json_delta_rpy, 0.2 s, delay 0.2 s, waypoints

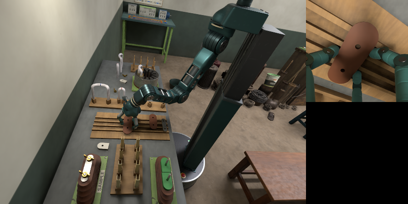R 385 345 27, 0 0 -100, -92 -39 0, 58, tips 0 -45 153, 29 17 152, -29 17 152. Base. Camera 176 898 699, 14 -76 -64, -94 -31 16

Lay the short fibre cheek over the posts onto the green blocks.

{"arm": {"position": {"x": -3.4, "y": 3.5, "z": 37.6}, "grip": 0.29, "thumb": {"thumb_x": 0.0, "thumb_y": 6.0, "thumb_z": -0.5}, "index": {"index_x": -1.0, "index_y": -1.0, "index_z": 0.1}, "middle": {"middle_x": 1.7, "middle_y": -0.8, "middle_z": -0.6}}, "base": {"forward": 0.2, "left": 0.0, "turn_left": 0.0}}
